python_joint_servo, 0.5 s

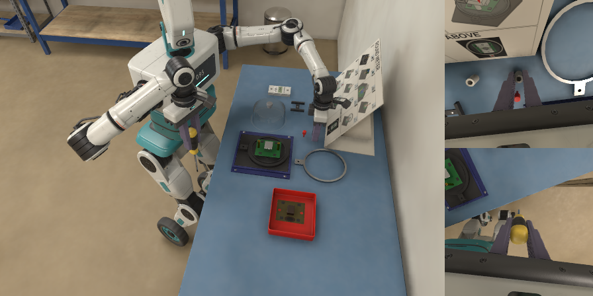R joints 137 59 -93 112 -52 114 -113, 320 -270 288, 0 1 -100, -11 -99 -1, 29. L joints 100 31 -108 76 -78 80 -115, 554 199 23, 0 0 -100, 38 -92 0, 17. Torso joints 322. Base. Camera 829 -788 1057, -40 53 -75, 82 56 -5
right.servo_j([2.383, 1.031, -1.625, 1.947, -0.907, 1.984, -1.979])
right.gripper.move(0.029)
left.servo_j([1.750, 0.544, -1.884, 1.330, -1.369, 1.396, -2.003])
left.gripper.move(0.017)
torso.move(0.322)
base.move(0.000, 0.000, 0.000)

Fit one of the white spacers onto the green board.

right.servo_j([2.382, 1.032, -1.625, 1.950, -0.908, 1.982, -1.978])
right.gripper.move(0.000)
left.servo_j([1.860, 0.479, -1.839, 1.453, -1.304, 1.472, -1.821])
left.gripper.move(0.001)
torso.move(0.323)
